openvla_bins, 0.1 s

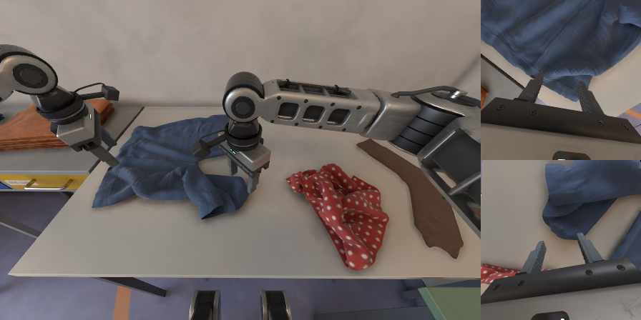R 5 47 410, 0 70 72, -64 -55 53, 60. L -337 -22 432, 3 58 81, 47 71 -52, 64. Base. Head 0 46. Camera 1205, 0 -70 -72

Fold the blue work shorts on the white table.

128 129 127 128 123 122 140 122 138 121 124 134 138 145 128 128 128 128 128
